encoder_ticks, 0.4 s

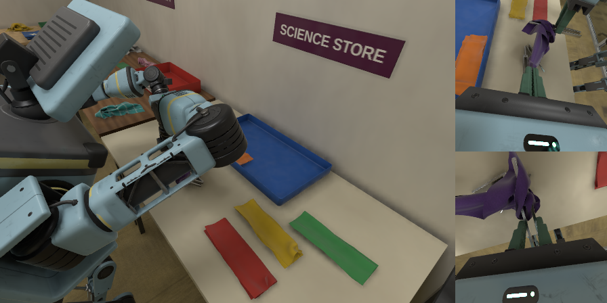R joints 143 17 -110 109 107 -71 95, 430 -33 141, 0 0 -100, -17 -98 0, 22. L joints 97 45 -58 88 119 -80 -62, 539 152 178, -14 -77 -62, -98 18 0, 2. Torso joints 367. Base. Camera 119 -638 714, 53 58 -62, 75 -66 2
3676,2246,798,3290,3270,1235,3129,22,3154,2559,1393,3054,3401,1141,1347,2,367,0,0,2048

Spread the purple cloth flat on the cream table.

3676,2246,798,3290,3271,1234,3129,13,3155,2562,1398,3036,3406,1127,1332,0,367,0,0,2048
